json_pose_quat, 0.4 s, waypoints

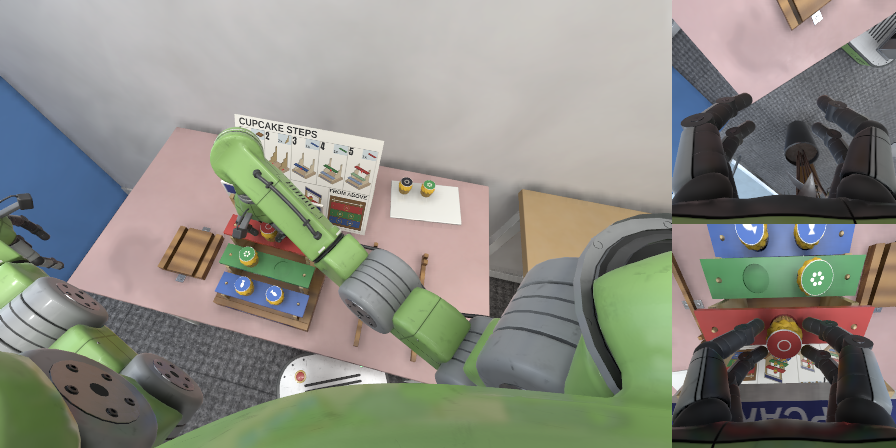R 441 90 219, 0 0 -100, 44 90 0, 41, tips 18 -29 147, 18 28 147, -18 29 147, -18 -28 147. L 434 555 265, 0 0 -100, -85 -53 0, 71, tips 18 44 146, 18 -43 146, -18 -44 147, -18 44 146. Base. Camera 98 -9 830, 47 -9 -88, -17 -98 0
{"right": {"position": [0.441, 0.090, 0.219], "rotation": [0.002, 0.225, 0.974, 0.002], "gripper": 0.041, "thumb": [0.018, -0.029, 0.147], "index": [0.018, 0.028, 0.147], "middle": [-0.018, 0.029, 0.147], "ring": [-0.018, -0.028, 0.147]}, "left": {"position": [0.434, 0.555, 0.265], "rotation": [0.001, 0.875, -0.484, 0.002], "gripper": 0.071, "thumb": [0.018, 0.044, 0.146], "index": [0.018, -0.043, 0.146], "middle": [-0.018, -0.044, 0.147], "ring": [-0.018, 0.044, 0.146]}, "base": [0.000, 0.000, 0.000]}

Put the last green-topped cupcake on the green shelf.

{"right": {"position": [0.423, 0.068, 0.259], "rotation": [0.001, 0.225, 0.974, 0.001], "gripper": 0.043, "index": [0.018, 0.029, 0.146], "ring": [-0.018, -0.029, 0.147]}, "left": {"position": [0.434, 0.556, 0.265], "gripper": 0.072, "index": [0.018, -0.044, 0.147]}}
